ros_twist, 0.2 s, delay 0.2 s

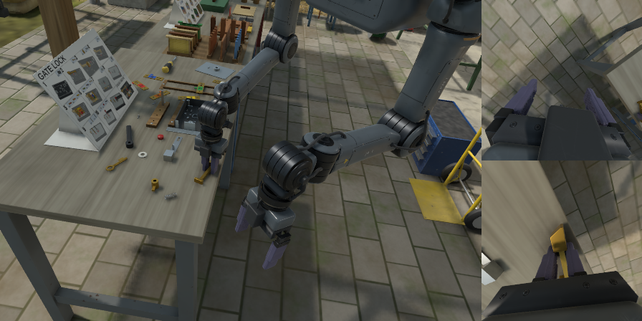R 318 -161 14, 0 0 -100, -55 84 0, 22. L 441 253 179, 18 0 -98, 0 -100 0, 94. Base. Camera 743 565 761, -46 -61 -64, -84 54 10

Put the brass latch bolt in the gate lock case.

right_twist: {linear: {x: 0.000, y: 0.000, z: 0.000}, angular: {x: 0.00, y: 0.00, z: 0.00}}
right_gripper: {position: 0.028}
left_twist: {linear: {x: 0.000, y: 0.000, z: 0.000}, angular: {x: 0.00, y: 0.00, z: 0.00}}
left_gripper: {position: 0.094}
cmd_vel: {linear: {x: 0.000, y: 0.000}, angular: {z: 0.00}}
